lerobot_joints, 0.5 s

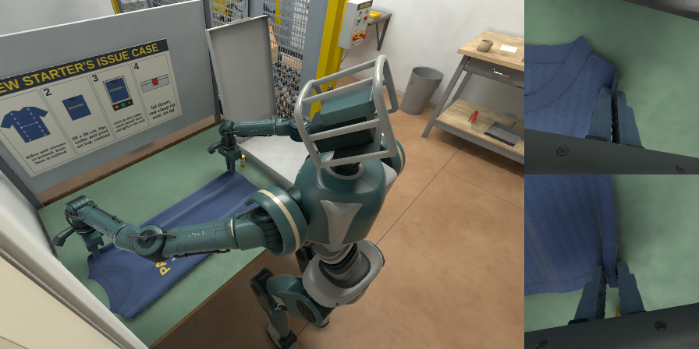R joints 83 -8 -97 38 -85 83 -52, 555 42 32, -8 4 -100, 99 14 -7, 14. L joints 65 57 -56 38 60 -89 74, 467 653 34, -10 18 -98, 99 12 -8, 4. Torso joints 346. Base. Camera -257 502 907, 56 -44 -70, -61 -79 2
{"right_j1.pos": 83.3, "right_j2.pos": -7.9, "right_j3.pos": -96.5, "right_j4.pos": 37.8, "right_j5.pos": -84.5, "right_j6.pos": 82.8, "right_j7.pos": -52.3, "right_grip.pos": 13, "left_j1.pos": 65.3, "left_j2.pos": 57.5, "left_j3.pos": -55.8, "left_j4.pos": 38.1, "left_j5.pos": 60.0, "left_j6.pos": -88.8, "left_j7.pos": 74.2, "left_grip.pos": 4, "t1.pos": 346.4, "forward.pos": 0.0, "left.pos": 0.0, "turn_left.pos": 0.0}

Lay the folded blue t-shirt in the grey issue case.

{"right_j1.pos": 83.5, "right_j2.pos": -8.3, "right_j3.pos": -96.7, "right_j4.pos": 37.3, "right_j5.pos": -84.7, "right_j6.pos": 82.8, "right_j7.pos": -52.5, "right_grip.pos": 22, "left_j1.pos": 65.0, "left_j2.pos": 57.9, "left_j3.pos": -55.6, "left_j4.pos": 38.9, "left_j5.pos": 60.1, "left_j6.pos": -88.3, "left_j7.pos": 74.7, "left_grip.pos": 22, "t1.pos": 346.4, "forward.pos": -0.1, "left.pos": 0.0, "turn_left.pos": 0.0}
